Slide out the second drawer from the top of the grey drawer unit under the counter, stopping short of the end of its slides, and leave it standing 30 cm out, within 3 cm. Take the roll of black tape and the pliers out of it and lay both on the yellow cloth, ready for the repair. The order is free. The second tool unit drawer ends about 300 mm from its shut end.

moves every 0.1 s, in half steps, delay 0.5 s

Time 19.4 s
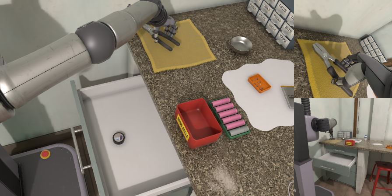C554 R526668443499600499570501572045t512510605i518566605m503568605r490568602e477606361

hold
hold
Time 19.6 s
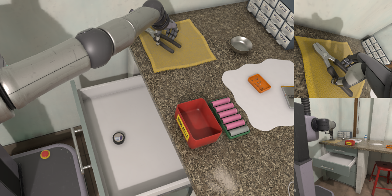C554 R527673444500600500568500573045t513510605i518566605m503568605r490568602e475611363

R498500500t501521496i499487498m501494499r500497500
Rt501500500i500499500m500499500r500499500
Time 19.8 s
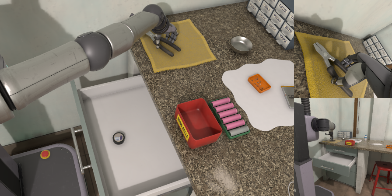C554 R527677444500600500568500573045t513509605i518566605m503568605r489568602e474614364

Rt500499500i500501500m500502500r500502500
Rt500498500i500503500m500503500r500503500
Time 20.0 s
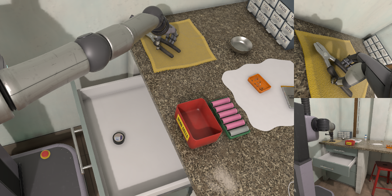C554 R527677444500600500568500573045t513509605i518566605m503568605r489568602e474615364

Rt500498500i500504500m500504500r500505500
Rt500493499i500507500m500507500r500507500
Rt500496500i500505500m500504500r500503500
Rt500499500i500502500m500501500
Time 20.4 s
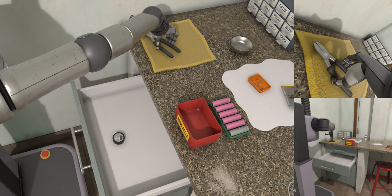C554 R527678444500600500568500573047t513508605i517566605m504568605r489568602e474615365

R496482498t500499500i500503500m500502500r500503500
R494452496r500503500
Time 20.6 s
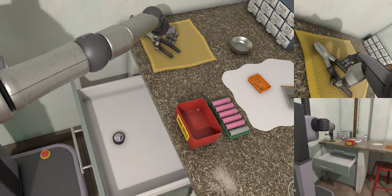C554 R527678444500600500568500573050t513506605i518568605m503570605r489570602e474615365

R481430485500504502500t500497500i500505500m500504500r500505500
R458426468498508504500m500503500
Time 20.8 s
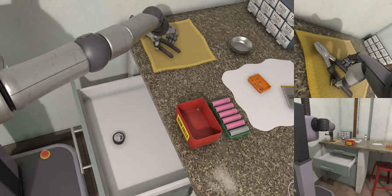C554 R527678444500600500568500573055t513504604i518571605m503573605r489573602e474615365

R433436446496514506500e521368443
R412456427494520508500e505362444
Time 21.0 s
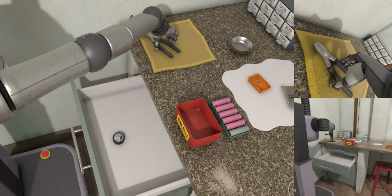C554 R527678444500600500568500573060t513501604i518574605m503575605r489575602e474615365

R397476412491524510500e489368449
R389488404491526512500e477380455
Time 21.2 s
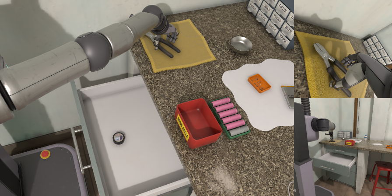C554 R527675444500600500568500573062t513502604i518576606m503576605r489577603e475613364

R389498400491526512500e468394462
R394510398493526510500
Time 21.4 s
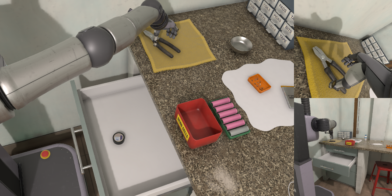C554 R525669443500600500569500572066t513500604i518578606m503578605r489579603e478605360

R400526396494526508500
R412548397496526506500
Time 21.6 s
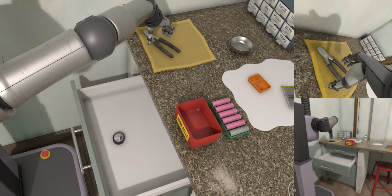C554 R519665438498600498573502569067t513499604i518579606m503579605r489580603e479594355

R428570400496526504500
R447592405498526500500
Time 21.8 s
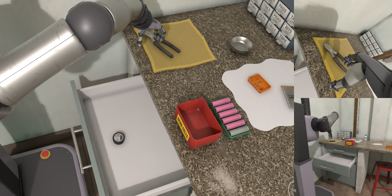C554 R510664430495600497577506563067t513499604i518579606m503579605r489580603e477584352

R465608412500524496500
R480618421500522494500
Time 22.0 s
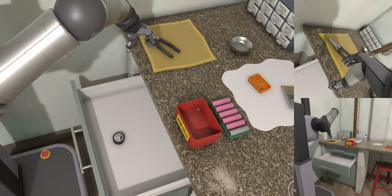C554 R501664422492600495581509557067t513499604i518579606m503579605r489580603e474575349

R490624425500520492500e549590511
R494626430500518492500
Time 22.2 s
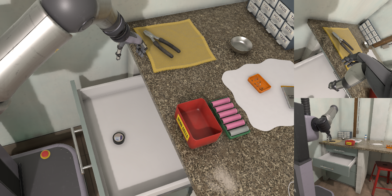C554 R494667414490599495585511551067t513499604i518579606m503579605r489580603e471570348

R496628430503518490500
R498628434503518490500
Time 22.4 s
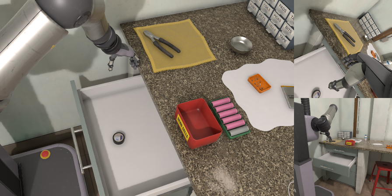C554 R489672407490599495588512547067t513499604i518579606m503579605r489580603e470570348

R498630438503518490500
R499630444502518492500
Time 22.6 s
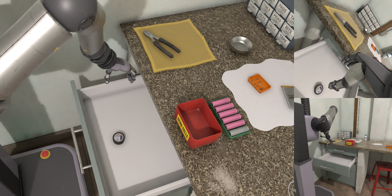C554 R487683399491599495591510539067t513499604i518579606m503579605r489580603e473574350

R499624454504516492500
R500604466504514494500
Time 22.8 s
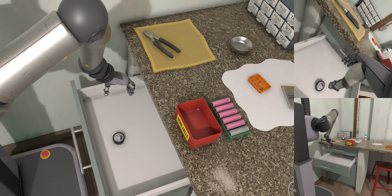C554 R487693393493600496594508534067t513499604i518579606m503579605r489580603e477582351

R501576480504510496500
R501542490502506498500
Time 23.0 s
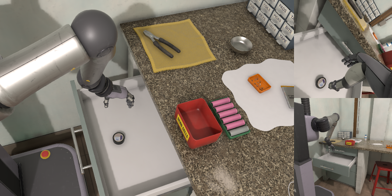C554 R487704387495600497595505529067t513499604i518579606m503579605r489580603e481592351

hold
hold
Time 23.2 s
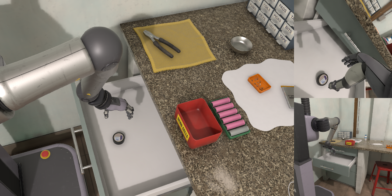C554 R487715383498600497597503524067t513499604i518579606m503579605r489580603e483602352

hold
hold
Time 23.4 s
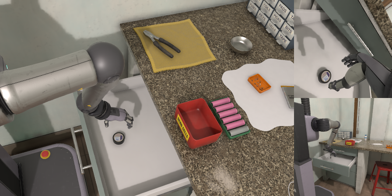C554 R487724379499600499598501520067t513499604i518579606m503579605r489580603e483612352

R500526502
R500554502
